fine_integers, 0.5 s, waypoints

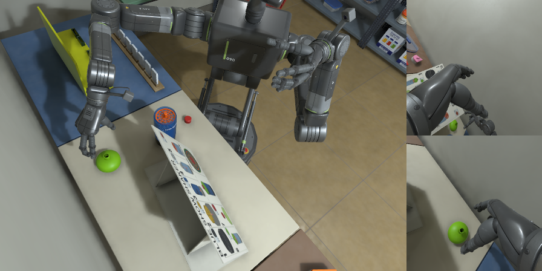R 614 -373 929, 2 10 -99, 98 -21 0, 96, tips 15 -13 123, 24 106 124, 6 106 126, -10 40 66, -21 39 59. L 467 65 1296, 28 -96 9, -96 -28 -1, 96, tips 15 12 123, 21 -106 124, 4 -106 125, -13 -107 122, -28 -104 102. Base. Camera 1007 -27 1723, -54 -4 -84, -24 96 11
61389,-37253,92866,-23841,-19357,-1220,9600,1468,-1252,12285,2382,10600,12421,633,10610,12566,-986,4016,6588,-2095,3945,5937,46686,6474,129643,13370,-10153,14775,9600,1504,1196,12309,2111,-10564,12424,397,-10617,12530,-1255,-10692,12153,-2813,-10436,10223,0,0,0

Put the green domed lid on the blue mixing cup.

61669,-37598,81210,-22266,-22141,-21,9600,1471,-1101,12336,2385,10456,12475,636,10469,12564,-989,4017,6581,-2136,3950,5888,46626,6476,129663,13347,-10161,14791,9600,1501,1195,12310,2112,-10563,12425,397,-10616,12531,-1257,-10692,12153,-2814,-10435,10223,7,1,-1
